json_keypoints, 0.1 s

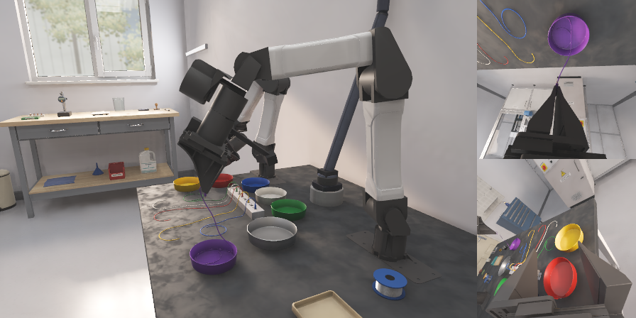R 288 -354 112, 82 49 -31, 31 -82 -48, 75. L 426 168 164, 49 -16 -86, 33 94 1, 4. Camera 568 732 372, -34 -91 -25, -93 36 -2
{"right": {"points": [189.7, -413.3, 148.6, 272.6, -315.5, 134.3, 302.5, -393.5, 89.2]}, "left": {"points": [366.7, 187.6, 266.8, 429.4, 179.3, 164.1, 421.6, 156.8, 163.9]}}

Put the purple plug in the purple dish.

{"right": {"points": [189.7, -413.3, 148.6, 272.6, -315.4, 134.3, 302.5, -393.4, 89.1]}, "left": {"points": [377.9, 191.0, 247.5, 440.1, 181.5, 144.8, 433.5, 162.3, 144.6]}}
